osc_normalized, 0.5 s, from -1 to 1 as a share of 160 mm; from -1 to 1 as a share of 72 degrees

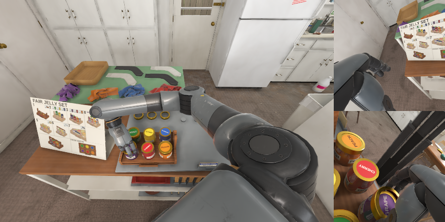R 471 -68 126, 1 0 -100, -100 5 -1, 63, tips 17 7 123, 27 86 124, 6 86 124, -14 43 56. L 415 421 445, 0 0 -100, -100 0 0, 96, tips 17 13 122, 29 -106 123, 6 -107 125, -18 -107 121. Base. Head -35 46. Camera 115 -46 693, 57 -40 -72, -57 -82 0

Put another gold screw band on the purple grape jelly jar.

[0.013, -0.012, -0.022, 0.000, 0.000, 0.000, 0.00, 0.002, 0.017, 0.001, 0.000, -0.007, 0.000, 0.000, 0.000, 0.000, 0.000, 0.000, 0.000, 0.000, 0.000, 0.000, 0.000, 0.000, 0.000, -1.00, 0.000, 0.000, 0.000, 0.000, 0.000, 0.000, 0.000, 0.000, 0.000, 0.000, 0.000, 0.000, 0.000, 0.000, 0.000, 0.000, 0.000]
